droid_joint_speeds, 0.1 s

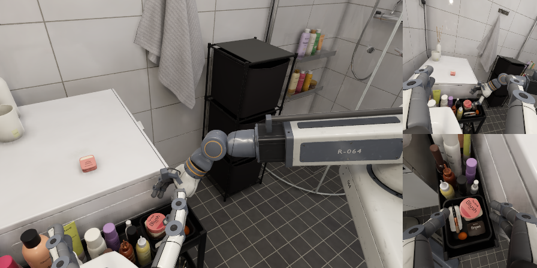R joints -5 77 42 19 -46 48, 622 -63 796, 50 28 -82, 59 -80 9, 73, tips 0 -46 145, 12 44 147, -12 44 147. L joints 30 93 26 86 -88 13, 565 188 1108, 53 -85 -7, -83 -53 16, 126, tips 0 75 145, 12 -74 147, -12 -74 147. Torso joints 590. Camera 440 346 1378, 16 -79 -59, -97 -23 5

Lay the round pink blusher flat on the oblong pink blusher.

[-0.02, -0.14, 0.036, 0.03, 0.13, -0.04, 0.42, 0.000, 0.000, 0.000, 0.000, 0.000, 0.000, 0.000, 0.000, 0.000, 0.00, 0.00, 0.001, 0.00, 0.00, 0.00, 0.00, 0.000, 0.000, 0.000, 0.000, 0.000, 0.000, 0.000, 0.000, 0.000, 0.000]
